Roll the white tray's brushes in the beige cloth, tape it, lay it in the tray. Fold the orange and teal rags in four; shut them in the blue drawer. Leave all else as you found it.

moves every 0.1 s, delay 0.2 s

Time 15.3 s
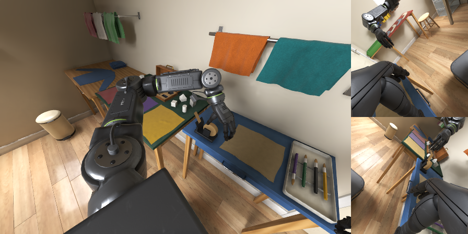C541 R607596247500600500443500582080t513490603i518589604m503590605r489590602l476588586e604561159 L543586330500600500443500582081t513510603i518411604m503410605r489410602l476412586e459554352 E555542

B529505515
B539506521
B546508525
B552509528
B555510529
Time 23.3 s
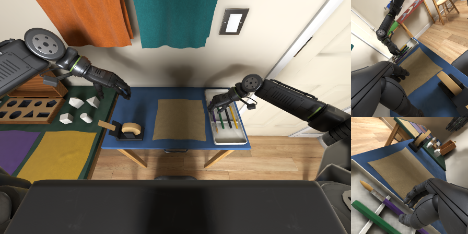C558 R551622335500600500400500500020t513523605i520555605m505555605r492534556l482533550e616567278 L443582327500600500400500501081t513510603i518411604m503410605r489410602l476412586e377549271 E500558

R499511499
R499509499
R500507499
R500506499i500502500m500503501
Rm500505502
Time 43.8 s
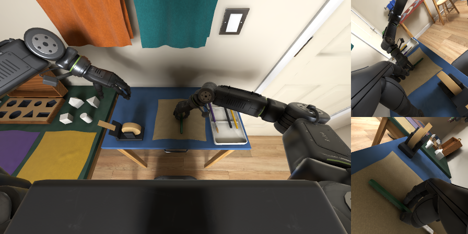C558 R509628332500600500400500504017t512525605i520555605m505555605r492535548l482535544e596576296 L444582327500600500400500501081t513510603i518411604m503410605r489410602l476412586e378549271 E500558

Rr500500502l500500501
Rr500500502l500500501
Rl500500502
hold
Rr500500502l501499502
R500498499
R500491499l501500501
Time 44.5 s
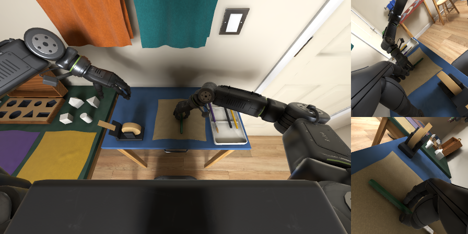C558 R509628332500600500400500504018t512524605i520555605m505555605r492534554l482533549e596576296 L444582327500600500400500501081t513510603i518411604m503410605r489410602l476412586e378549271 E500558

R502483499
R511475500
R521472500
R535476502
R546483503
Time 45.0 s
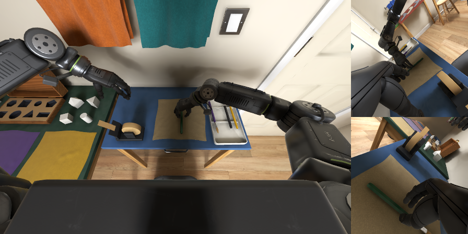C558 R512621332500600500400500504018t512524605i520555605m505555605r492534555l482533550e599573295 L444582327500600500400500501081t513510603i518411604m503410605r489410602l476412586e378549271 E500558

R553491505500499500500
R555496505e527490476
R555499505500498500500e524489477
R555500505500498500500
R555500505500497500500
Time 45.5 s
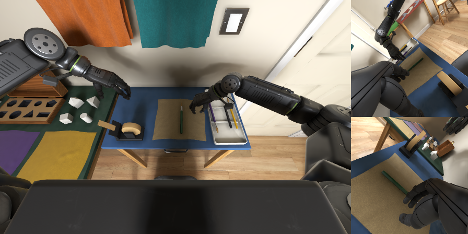C558 R533617334500600500400500503018t512524605i520555605m505555605r492534555l482533550e610568285 L443582327500600500400500501081t513510603i518411604m503410605r489410602l476412586e377549271 E500558

R555500506
R555500505500498499500
R554501505
R547506504500499499500
R538512503
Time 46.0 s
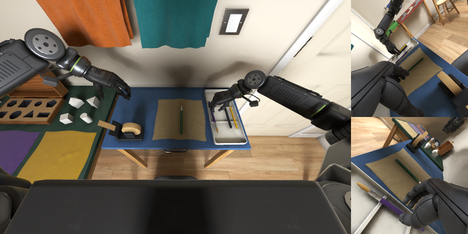C558 R559617337500600501400500500018t512524605i520555605m505555605r492534555l482533550e618565276 L443582327500600500400500501081t513510603i518411604m503410605r489410602l476412586e377549271 E500558

R526513502
R517511501
R508507500
R503503499500500500500
hold
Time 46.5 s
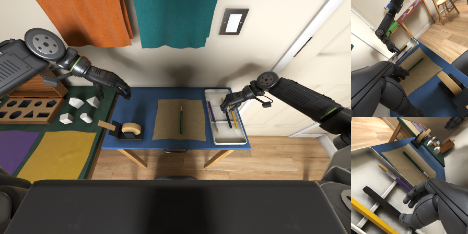C558 R568622338500600500400500499018t512524605i520555605m505555605r492534555l482533550e619566273 L443582327500600500400500501081t513510603i518411604m503410605r489410602l476412586e377549271 E500558

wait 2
R500501500
R500503500
R500506499
R500508499
R500509499
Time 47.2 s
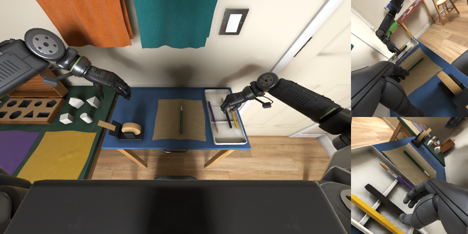C558 R569623338500600500400500499018t512524605i520555605m505555605r492534555l482533550e619566274 L443582327500600500400500501081t513510603i518411604m503410605r489410602l476412586e377549271 E500558

R500509499
R499507499
R499504499
hold
R500500499
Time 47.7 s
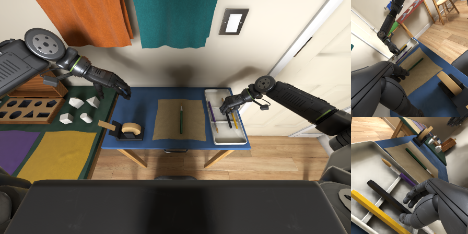C558 R569627338500600500400500499018t512524605i520555605m505555605r492534555l482533550e618567274 L443582327500600500400500501081t513510603i518411604m503410605r489410602l476412586e377549271 E500558

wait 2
Rt500505500i500495500m500495500
hold
Rt500505500i500495500m500495500
Ri500495500m500495500
Rt500503499i499499499m500499499
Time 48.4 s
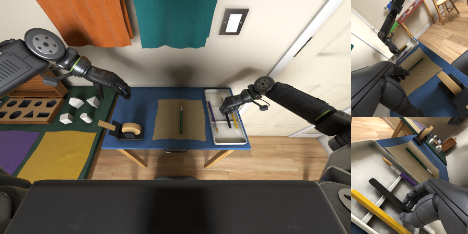C558 R569627338500600500400500499012t512527605i520551605m505551605r492534555l482533550e618568274 L443582327500600500400500501081t513510603i518411604m503410605r489410602l476412586e377549271 E500558

Rt501508497i499497498m500497498r500500498l500500499
Rt501511497l500500498
Rt501510497i499496499r500500497
Rm499496499l501500498
Rt500507498r500500498l501500498
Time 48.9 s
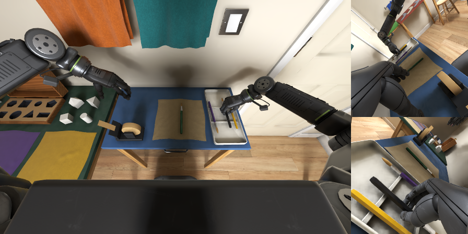C558 R569627338500600500400500499008t513529604i520550605m506550605r492534554l482533548e618568274 L443582327500600500400500501081t513510603i518411604m503410605r489410602l476412586e377549271 E500558

Rr500500498
Rm500496498r500500498l500500498
hold
Rr500500498l500500498
R500496499
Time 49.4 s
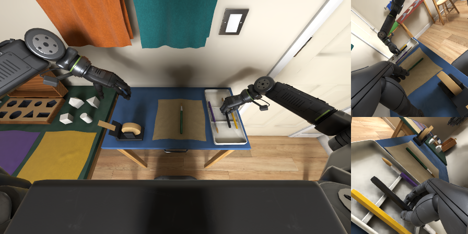C558 R569627338500600500400500499008t512529604i519550605m505550605r492534551l483533546e618568274 L443582327500600500400500501081t513510603i518411604m503410605r489410602l476412586e377549271 E500558

R500489499
R497481499r500501498l500501499e502492501
R492475497e502489503
R483475495
R472479494
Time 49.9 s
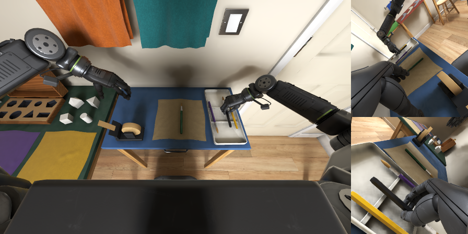C558 R568623338500600500400500499008t512529604i519550605m505550605r492534548l482534544e619565274 L443582327500600500400500501081t513510603i518411604m503410605r489410602l476412586e377549271 E500558

R463486493r499501499l500501499
R458493493
R456497493500501500500
R456499494
R456500494500502501500
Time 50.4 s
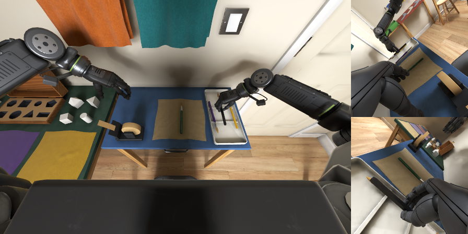C558 R555616336500600500400500499008t512529604i519550605m505550605r491536547l482535543e617565278 L443582327500600500400500501081t513510603i518411604m503410605r489410602l476412586e377549271 E500558

R456501494500502501500
R456502494500503501500e484505519
R456502494
R457503494500502500500
R457506494
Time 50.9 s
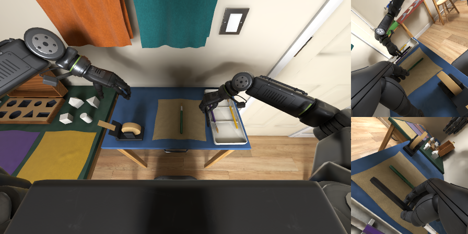C558 R535617334500600500400500503008t512529604i519550605m505550605r491536547l482535543e611567285 L443582327500600500400500501081t513510603i518411604m503410605r489410602l476412586e377549271 E500558

R462510495
R469514496
R478515497
R486513498
R492509498
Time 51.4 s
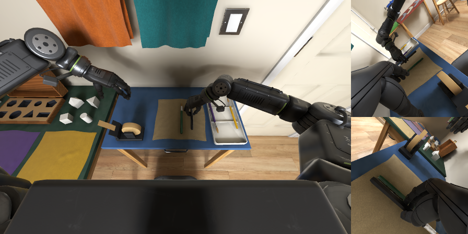C558 R519621332501600500400501504008t512529604i519550605m505550605r491536547l482535543e602572292 L444582327500600500400500501081t513510603i518411604m503410605r489410602l476412586e378549271 E500558

hold
hold
hold
hold
R501501499
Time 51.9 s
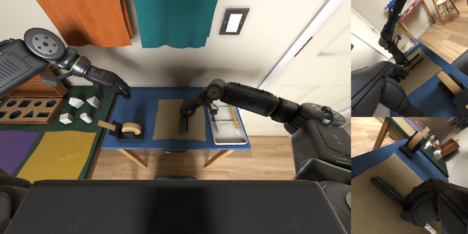C558 R516624332500600500400500504008t512529604i519550605m505550605r491536547l482535543e601573293 L444582327500600500400500501081t513510603i518411604m503410605r489410602l476412586e378549271 E500558

R501503499
R501506499t499507498m500497499r500501500
R500507499
R500508499
R500507499
R500505499
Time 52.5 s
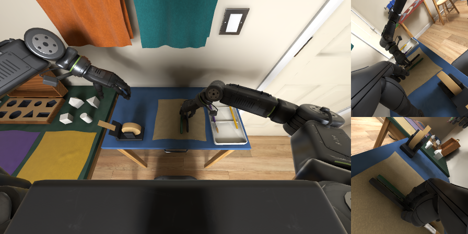C558 R516627332500600500400500504008t511529604i519550605m505550605r491536547l482535543e600575293 L444582327500600500400500501081t513510603i518411604m503410605r489410602l476412586e378549271 E500558

R501503499
hold
R501501499
hold
hold
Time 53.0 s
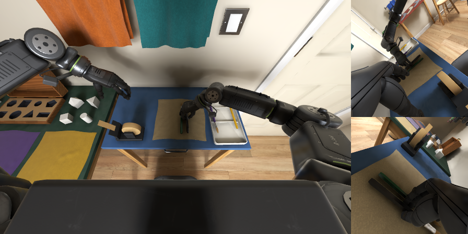C558 R516628332500600500400500504008t511529604i519550605m505550605r491536547l482535543e600575292 L444582327500600500400500501081t513510603i518411604m503410605r489410602l476412586e378549271 E500558

hold
Rt501506498i500498499
Rt500502500i500499500m500499500
Rt500499500i500501500m500501500
Rt500499500i500501500m500502500
Rt500498500i500502500m500502500
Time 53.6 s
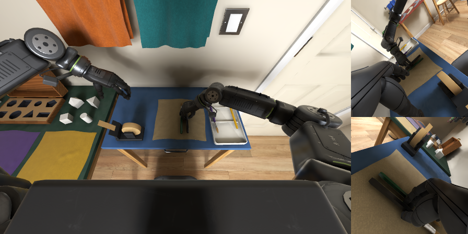C558 R516628332500600500400500504009t512528605i520550605m505550605r491536547l482535543e600575292 L444582327500600500400500501081t513510603i518411604m503410605r489410602l476412586e378549271 E500558

Rt500498500i500503500m500503500
Rt500498500
hold
hold
hold
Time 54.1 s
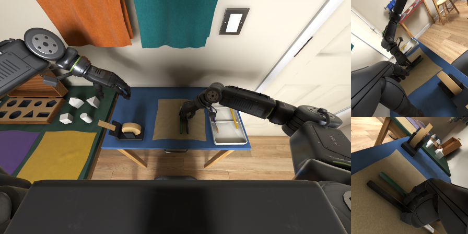C558 R516628332500600500400500504015t511526605i520553605m505554605r491536547l482535543e600575292 L444582327500600500400500501081t513510603i518411604m503410605r489410602l476412586e378549271 E500558

hold
hold
R500493499t500498500i500501500m500501500
R501486499
R505478500i500501500m500501500r500499502l500499502
R511474501t501499500i500501500m500501500l500499503
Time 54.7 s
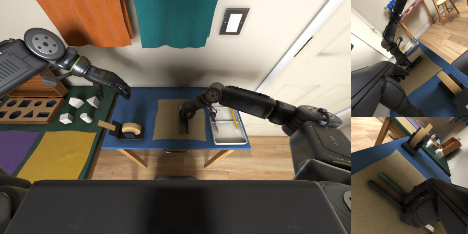C558 R516627332500600500400500504017t511524605i520554605m505554605r491536547l482535543e601575293 L444582327500600500400500501081t513510603i518411604m503410605r489410602l476412586e378549271 E500558

R522476502r500498505l501498504e516484493
R532481502500500501500i500501500r500500504l500499504
R539489503500499504500r500500503
R542495503500498508500r500500502l500500502
R544499504500497512500r500500502
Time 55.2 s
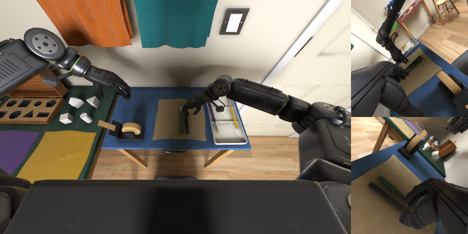C558 R524618333499600500400499504020t512523605i520555605m505556605r492535552l482533547e607569289 L444582327500600500400500501081t513510603i518411604m503410605r489410602l476412586e378549271 E500558

R545500505501496514500l501500501
R544500505501495514500r500500501l500500501
R543501504501496513500l500500501
R536505503500497509500r500499501
R528509502
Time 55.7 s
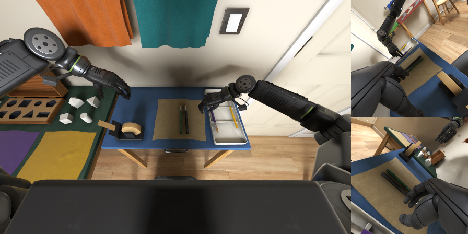C558 R542617335481598500402481498020t512523605i520555605m505556605r492535554l482533549e616570277 L443582327500600500400500501081t513510603i518411604m503410605r489410602l476412586e377549271 E500558

R518511501
R511510500
R505506500
hold
hold
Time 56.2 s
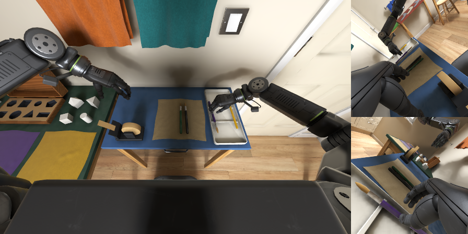C558 R552621336475597500403475497020t512523605i520555605m505556605r492534555l482533550e617571274 L443582327500600500400500501081t513510603i518411604m503410605r489410602l476412586e377549271 E500558

hold
R500500499
R500502499
R500503499
R500505499
R500505499
R501506499
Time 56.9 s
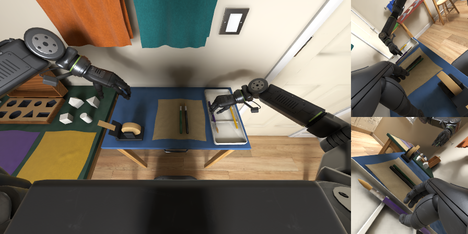C558 R552622336476597500403476497020t512523605i520555605m505556605r492534555l482533550e617572274 L443582327500600500400500501081t513510603i518411604m503410605r489410602l476412586e377549271 E500558

R501506499e499499502
R502506499
R503506499
R504505499
R504504499
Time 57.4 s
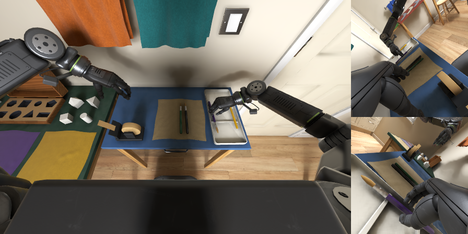C558 R552625336476597500403476497020t512523605i520555605m505556605r492534555l482533550e616572274 L443582327500600500400500501081t513510603i518411604m503410605r489410602l476412586e377549271 E500558

R504502499
R504501499
hold
hold
hold
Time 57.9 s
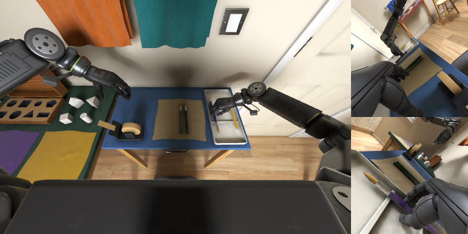C558 R554627336476597500403476497020t512523605i520556605m505556605r492534555l482533550e616572274 L443582327500600500400500501081t513510603i518411604m503410605r489410602l476412586e377549271 E500558

Rt501503500i500498500m500497500
Rt501505500i500496500m500495500
Ri500496500m500495500
Rt500505500i500496500m500494500
Rt500504500i500495500m500494500
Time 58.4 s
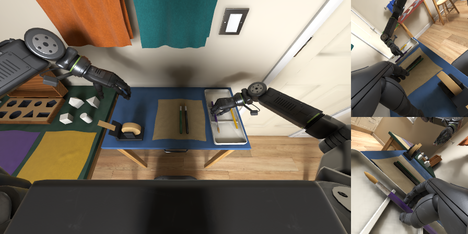C558 R554627336476597500403476497011t513527605i520552605m505551605r492534555l482533550e616572274 L443582327500600500400500501081t513510603i518411604m503410605r489410602l476412586e377549271 E500558

Rt500505500m500494500
Rt500502499i500499500m500498499
Rt500507498i500498499m499497498r500500499
Rt501510496i499497498m499495497r500500497l501500498
hold
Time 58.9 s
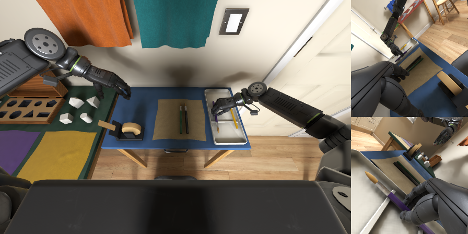C558 R554627336476597500403476497008t513529605i520550605m505549606r492534555l482533550e616572274 L443582327500600500400500501081t513510603i518411604m503410605r489410602l476412586e377549271 E500558

Rt501510497i499495498m500494497
Rr500500498l501500498
Rr500500498
hold
R500498499t500509497r500500498l500500498
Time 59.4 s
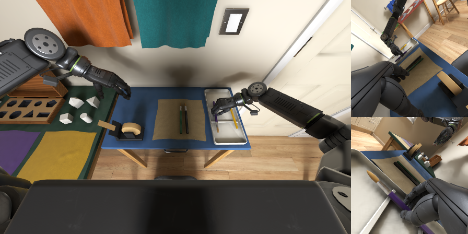C558 R554627336476597500403476497007t513530604i520550605m505548606r492534551l483533547e616572274 L443582327500600500400500501081t513510603i518411604m503410605r489410602l476412586e377549271 E500558

R500492499
R499484499
R493476499500501498500i499496499r500501498l500501498
R485472499500503495500
R472476499500504491500
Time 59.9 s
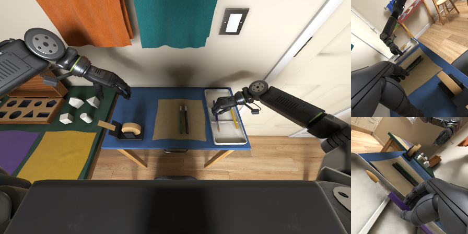C558 R554623336476597500403476497007t513530604i520549605m505548605r492534549l482533545e617571274 L443582327500600500400500501081t513510603i518411604m503410605r489410602l476412586e377549271 E500558

R461483499500503489500
R453491500500502489500r500501499l500501499
R451497500500501490500e478500531
R450500500500501491500e475501532
R451501499500500492500e473500532
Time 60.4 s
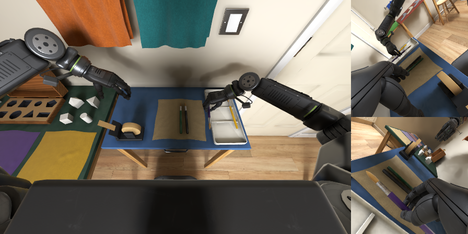C558 R538616336491600500400491501007t513530604i519550605m505548605r492535547l482535543e613569282 L443582327500600500400500501081t513510603i518411604m503410605r489410602l476412586e377549271 E500558

R451503499500500494500
R453505500
R460510500
R469513499
R479513499501500500500
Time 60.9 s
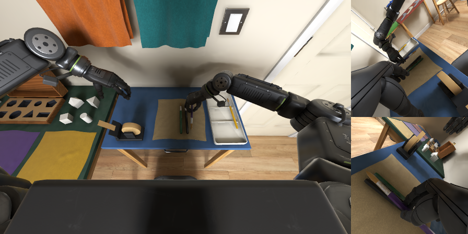C558 R518618337500600500400500501007t513530604i519550605m505548605r492535547l482535543e601570295 L444582327500600500400500501081t513510603i518411604m503410605r489410602l476412586e378549271 E500558

R487511499
hold
hold
R500500499
hold
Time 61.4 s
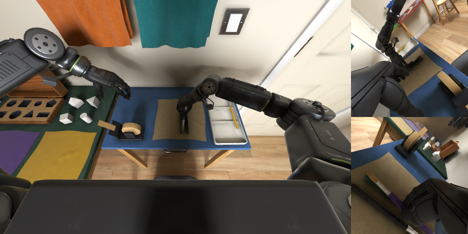C558 R512623337500600500400500501007t513530604i519550605m505548605r492535547l482535543e596573297 L444582327500600500400500501081t513510603i518411604m503410605r489410602l476412586e378549271 E500558

hold
R501501498500499500500
R501502498500498500500
R501504498500497500500
R501505498500496500500
R501506498500495500500
R501505499500495500500
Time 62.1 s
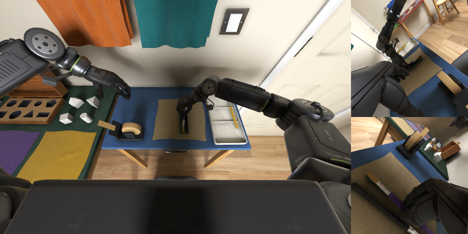C558 R512624336500600500400500498007t513530604i519550605m505548605r492535547l482535543e596574297 L444582327500600500400500501081t513510603i518411604m503410605r489410602l476412586e378549271 E500558

R500504499
R500502499500498500500
hold
R501500499
hold
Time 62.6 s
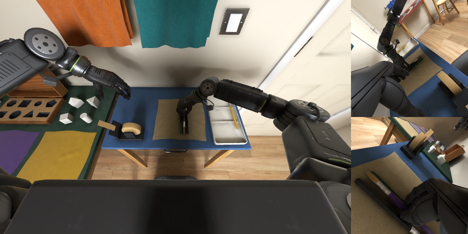C558 R512626336500600500400500493007t513530604i519550605m505548605r492535547l482535543e595575297 L444582327500600500400500501081t513510603i518411604m503410605r489410602l476412586e378549271 E500558

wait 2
Rt500507498i500497499m500496499
Rt500502500i500499500m500499500
Rt500499500i500501500m500501500
Rt500499500i500502500
Rt500498500i500502500m500502500
Rt500498500i500503500m500502500
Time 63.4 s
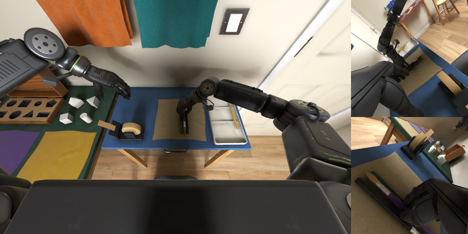C558 R512626336500600500400500493009t513528605i520551605m506549606r492535547l482535543e595575297 L444582327500600500400500501081t513510603i518411604m503410605r489410602l476412586e378549271 E500558

Rt500496500i500503500m500504500
Ri500502500
hold
Rt500498500
hold
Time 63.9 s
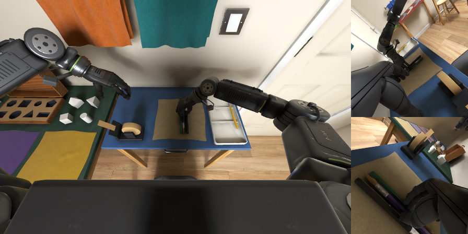C558 R512626336500600500400500493016t513525605i520554605m506553606r492535547l482535543e595575297 L444582327500600500400500501081t513510603i518411604m503410605r489410602l476412586e378549271 E500558

hold
Rt500501500m500501500r500500501l500500501
Rt500501500r500498503l500498504
R501497499m500501499r500499505l500499503
R501490499l501499505
